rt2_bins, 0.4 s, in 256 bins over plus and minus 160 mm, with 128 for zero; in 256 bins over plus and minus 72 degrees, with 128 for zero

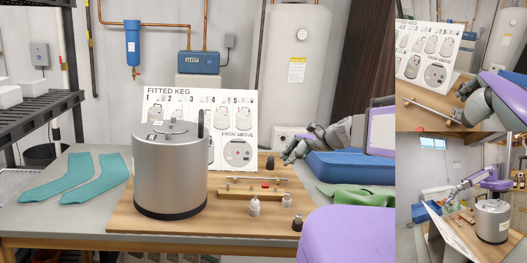R 702 104 98, 8 55 -83, 99 7 14, 19, tips 15 31 122, 24 64 123, 6 64 123, -8 31 78, -18 32 70. Base. Camera -218 324 490, 94 7 -32, 8 -100 3

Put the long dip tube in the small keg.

0 130 125 118 130 128 129 204 128 128 128 128 128 128 128 128 128 128 128 128 128 128 128 128 128 128
